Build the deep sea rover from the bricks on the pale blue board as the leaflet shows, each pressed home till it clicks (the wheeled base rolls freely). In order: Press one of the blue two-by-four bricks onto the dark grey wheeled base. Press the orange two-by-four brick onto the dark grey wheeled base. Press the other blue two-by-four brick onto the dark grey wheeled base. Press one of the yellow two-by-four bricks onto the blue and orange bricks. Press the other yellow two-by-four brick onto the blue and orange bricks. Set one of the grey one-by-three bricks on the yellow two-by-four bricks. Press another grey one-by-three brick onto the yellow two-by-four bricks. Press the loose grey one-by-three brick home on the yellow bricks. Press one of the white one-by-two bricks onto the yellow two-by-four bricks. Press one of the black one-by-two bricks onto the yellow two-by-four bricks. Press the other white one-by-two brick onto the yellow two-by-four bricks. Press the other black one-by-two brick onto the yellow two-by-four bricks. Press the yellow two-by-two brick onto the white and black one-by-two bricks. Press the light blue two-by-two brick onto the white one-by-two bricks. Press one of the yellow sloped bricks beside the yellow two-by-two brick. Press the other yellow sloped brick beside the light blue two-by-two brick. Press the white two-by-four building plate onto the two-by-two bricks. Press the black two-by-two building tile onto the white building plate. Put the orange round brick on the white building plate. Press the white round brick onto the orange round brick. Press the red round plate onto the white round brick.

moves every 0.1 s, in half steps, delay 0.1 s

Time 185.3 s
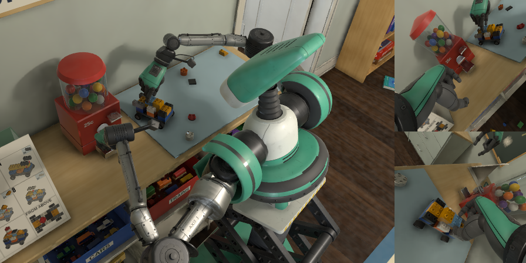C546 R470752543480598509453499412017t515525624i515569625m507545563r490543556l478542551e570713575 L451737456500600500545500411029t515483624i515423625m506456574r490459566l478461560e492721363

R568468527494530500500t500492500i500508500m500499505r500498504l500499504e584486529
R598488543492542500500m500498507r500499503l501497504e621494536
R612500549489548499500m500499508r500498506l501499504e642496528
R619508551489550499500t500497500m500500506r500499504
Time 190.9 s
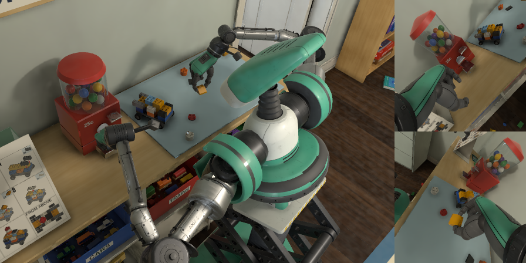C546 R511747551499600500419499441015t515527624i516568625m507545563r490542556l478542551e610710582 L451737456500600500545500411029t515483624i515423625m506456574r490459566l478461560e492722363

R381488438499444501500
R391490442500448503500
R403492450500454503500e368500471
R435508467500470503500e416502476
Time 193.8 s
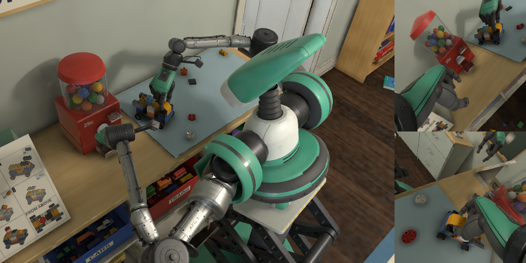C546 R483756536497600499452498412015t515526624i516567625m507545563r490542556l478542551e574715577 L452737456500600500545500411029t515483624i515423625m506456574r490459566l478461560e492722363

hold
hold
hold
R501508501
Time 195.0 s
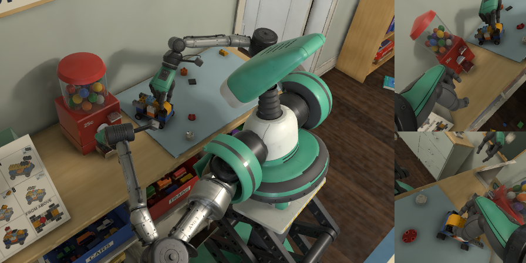C546 R483754536498600499452498412019t515524624i516570625m507545563r490541556l478542551e574713577 L451737456500600500545500411029t515483624i515423625m506456574r490459566l478461560e492722363

R542472573500534500500m500498507r500499506l501498505
R559490603500546500500i500505500m500498508r500499505l500499504e599496526
R567502615500552500500m500500506l500500504e608500521
R569508618499554499500t500499500m500500504r500500502l500499504e608504512
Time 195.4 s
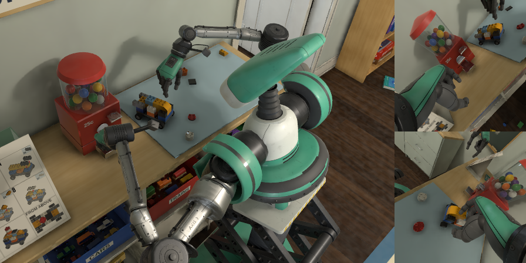C546 R492748552498600500432498426027t515517624i515576625m507543571r490540561l478540555e592711582 L451737456500600500545500411029t515483624i515423625m506456574r490459566l478461560e492722363

R569506618500554500500t500499500i500501500r500500502l501499504e603504504
R569506618501554499500r500500502l501499503e596502496
R568508619501554499500m499500501r500500502
R568508619500554500500r500500502
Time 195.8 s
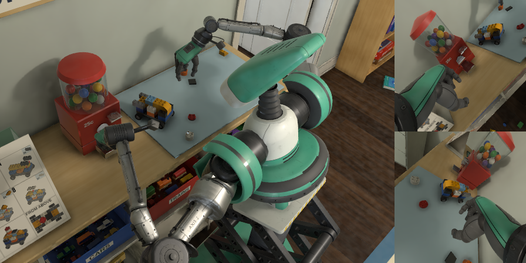C546 R504749574498600500412498453029t515517624i515577625m507543573r490540563l479539559e608711582 L451737456500600500545500411029t515483624i515423625m506456574r490459566l478461560e492722363

R568510619500554500500r500500502
R568508619501554499500
R567508618501554499500
R567506618501554499500e542500486
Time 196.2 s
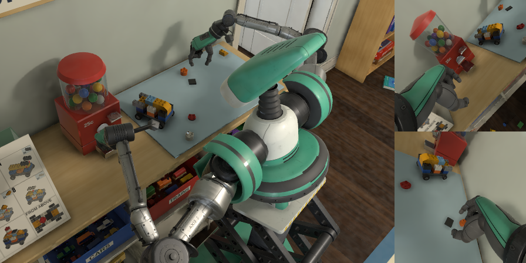C546 R520751601498600500400498494029t515516624i515577625m506543574r490540566l479539559e624714579 L451737456500600500545500411029t515483624i515423625m506456574r490459566l478461560e492722363

R568508619500554500500
R566506621500554500500
R568508619501554499500
R568506619501556499500
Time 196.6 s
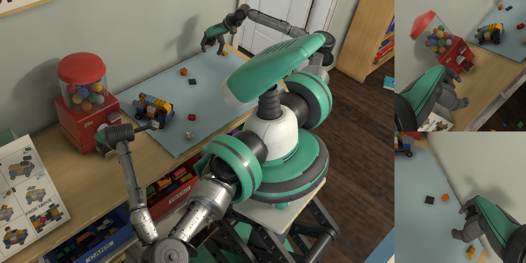C546 R532753623498600500404498527029t515516624i515577625m506543574r490540566l479539559e629715578 L451737456500600500545500411029t515483624i515423625m506456574r490459566l478461560e492722363

R565512616501554499500
R556530600501546499500
R542548578503534500500e490502504
R523556544503520500500
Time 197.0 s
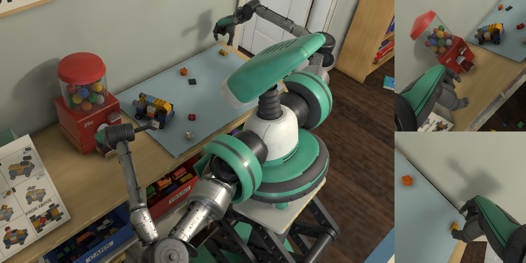C546 R545756646498600500420498560029t515516624i515577625m506543574r490540566l479539559e628716578 L451737456500600500545500411029t515483624i515423625m506456574r490459566l478461560e492722363

R509548516
R500532500501502499500
hold
R497500500
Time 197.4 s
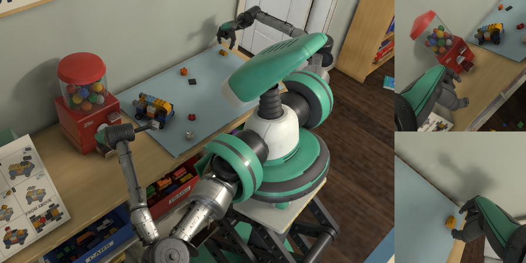C546 R548765652498600501426498567029t515516624i515577625m506543574r490540566l479539559e628717578 L451737456500600500545500411029t515483624i515423625m506456574r490459566l478461560e492721363

hold
R500502500
R499514499
R497530500t500503500i499498500
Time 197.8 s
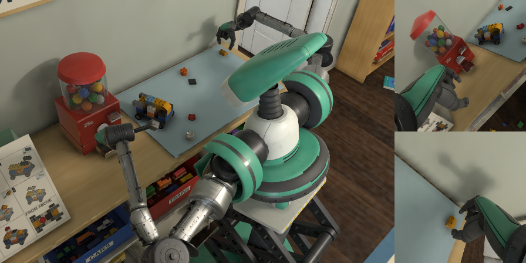C546 R548766653498600501426498567029t515516624i515577625m506543574r490540566l479539559e628717578 L451737456500600500545500411029t515483624i515423625m506456574r490459566l478461560e492721363

R497536500t500505500i499496500
R499532499i500496500
R500520500t500504500i500496500
R500508500t500504500i500496500
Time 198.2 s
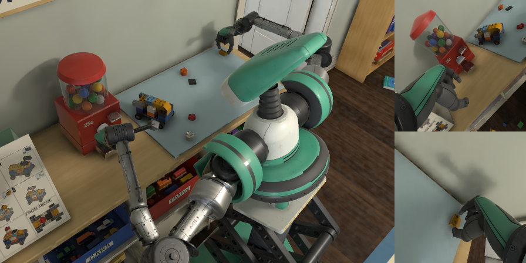C546 R547773652498600501426498567023t515521624i515574625m506543574r490540566l479539559e627718578 L451737456500600500545500411029t515483624i515423625m506456574r490459566l478461560e492721363

Ri500496500
Rt500504500i500496500
Rt500504500i500496500
R500496500t500504500i500496500
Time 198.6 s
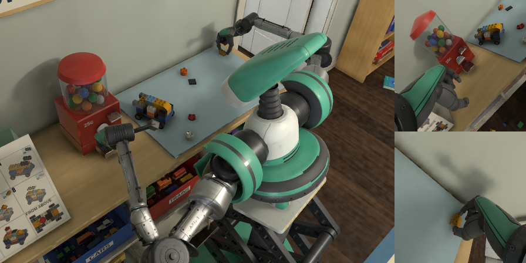C546 R547773653498600501426498567017t515525624i515570625m506543574r490540566l479539559e627718578 L451737456500600500545500411029t515483624i515423625m506456574r490459566l478461560e492721363

R500480500t500501500i500499500
R499458499t501507498i501492498m500501499r500500499l500500499
R492432488500494500500t501514496i502485496m501500497r500500497l500500497
R479418473500486500500t501519494i502481494l501500497
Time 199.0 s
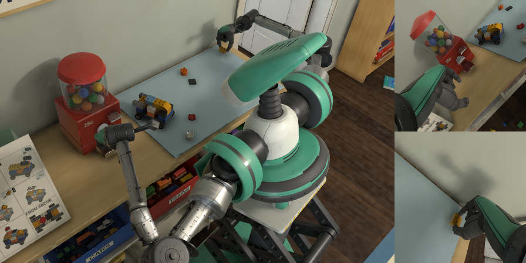C546 R547768652498600501426498567015t515526624i516569625m506543573r490540565l479539559e627718578 L451737456500600500545500411029t515483624i515423625m506456574r490459566l478461560e492721363

R455430444500472500500t501518495m500500497r500500497
R435452419500460500500i502481495m500500497r500500497l501501498e493484504
R421474404499452499500t502518495m500500497l501500498
R418484401499448499500m500500497r500500497l500500498
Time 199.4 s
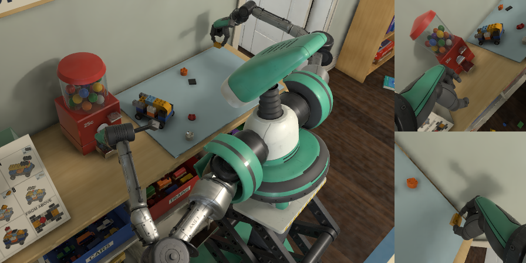C546 R535755637498600501411498546014t515527624i515568625m507543569r490540561l479540555e626714579 L451737456500600500545500411029t515483624i515423625m506456574r490459566l478461560e492722363

R416488398497448500500m500500497l500500498
R419490398499448501500m500500497r500501497l500500498
R419488398499448501500e454488512
R419490398500448500500m500501497l500501498
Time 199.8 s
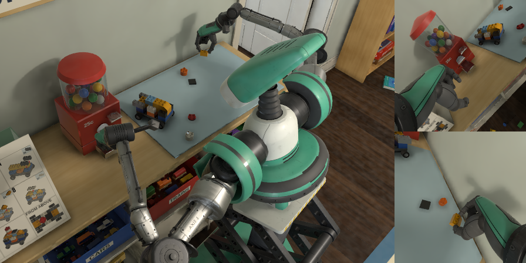C546 R518752616498600501401498511014t515527624i515568625m507543565r490541558l479539553e619713581 L451737456500600500545500411029t515483624i515423625m506456574r490459566l478461560e492722363

R417488400500450500500
R419490398497450500500t501518495r499501499
R418488401497448500500
R418488401499448501500e416494503
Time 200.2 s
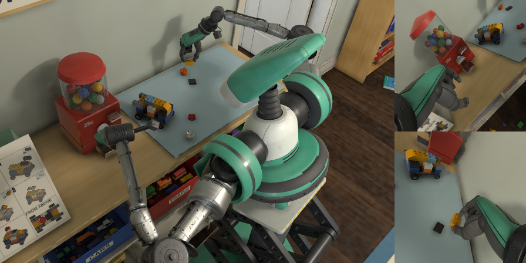C546 R502750595499600500403499475014t515527624i515568625m507544563r490541557l479541551e605712582 L451737456500600500545500411029t515483624i515423625m506456574r490459566l478461560e492722363

R417488400499450501500m500501500r500501499l500501499e411490497
R417488400500450500500e404492490
R417488400500450500500e397496482
R420488400499450501500e391500475
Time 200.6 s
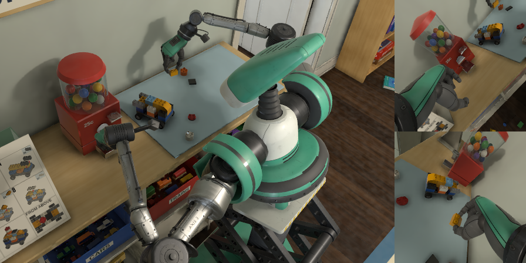C546 R485748575499600500418499442015t515527624i515568625m507545563r490542556l478541551e585711580 L451737456500600500545500411029t515483624i515423625m506456574r490459566l478461560e492722363

R420490400499450501500e388500464
R418488401500450503500e385494451
R425488409501454501500
R436492420500460500500
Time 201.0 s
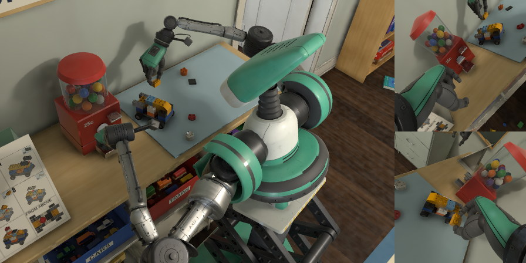C546 R471746557498600499440498420015t515527624i515568625m507545563r490542556l478541551e568710574 L451737456500600500545500411029t515483624i515423625m506456574r490459566l478461560e492722363

R457506447500472500500
R477520472499486501500
R493518493
hold
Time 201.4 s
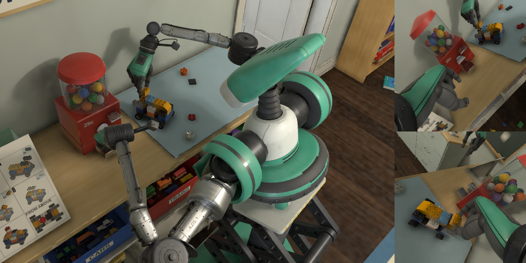C546 R463748547499600499454498411015t515527624i515568625m507545563r490542556l478541551e553711564 L451737456500600500545500411029t515483624i515423625m506456574r490459566l478461560e492722363

hold
hold
R501512501500498500500
R501524501
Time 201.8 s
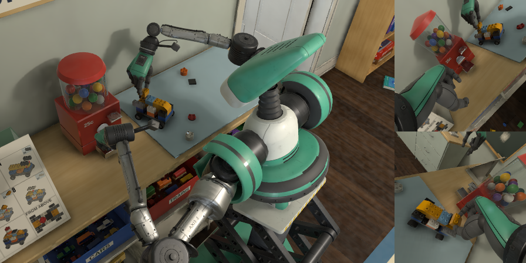C546 R463749547498600499454498411015t515527624i515568625m507545563r490542556l478541551e553712564 L451737456500600500545500411029t515483624i515423625m506456574r490459566l478461560e492722363

R503528500
R504522499500498500500
R503514497
R500508497
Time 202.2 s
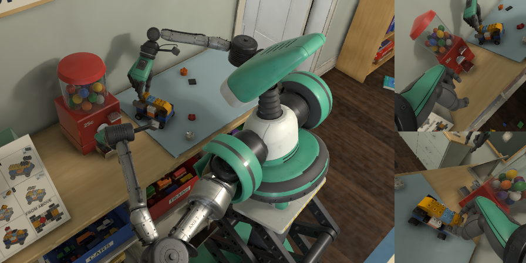C546 R463754547498600499456498410015t515527624i515568625m507545563r490542556l478541551e554715564 L451737456500600500545500411029t515483624i515423625m506456574r490459566l478461560e492722363

R500504497
R500504497
R500504500
R500506500
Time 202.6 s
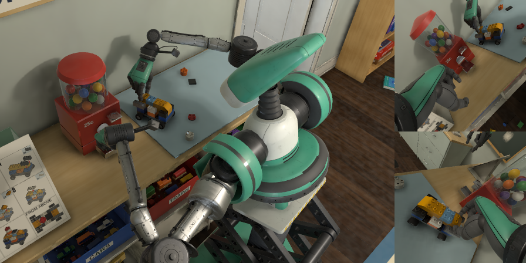C546 R463755546498600499456498410015t515527624i515568625m507545563r490542556l478541551e554715564 L451737456500600500545500411029t515483624i515423625m506456574r490459566l478461560e492722363

R500510500
R500516500
R501520501
R500522503
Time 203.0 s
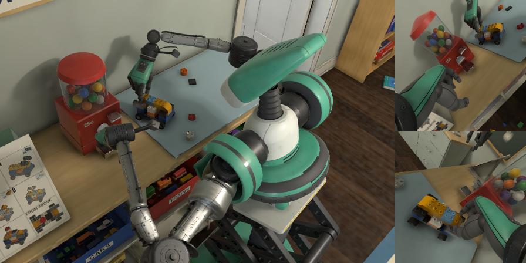C546 R463756546498600499456498410015t515527624i515568625m507545563r490542556l478541551e554716564 L452737456500600500545500411029t515483624i515423625m506456574r490459566l478461560e492722363

hold
hold
hold
hold
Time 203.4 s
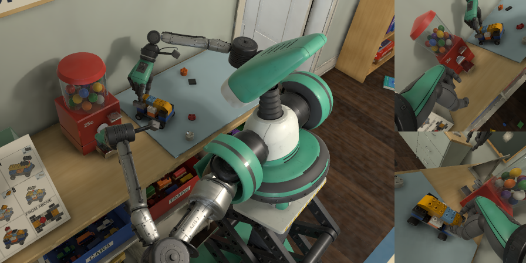C546 R463756546498600499456498410015t515527624i515568625m507545563r490542556l478541551e554716564 L452737456500600500545500411029t515483624i515423625m506456574r490459566l478461560e492722363

hold
R501516501
R501512501t500518495r500501500
R501504501
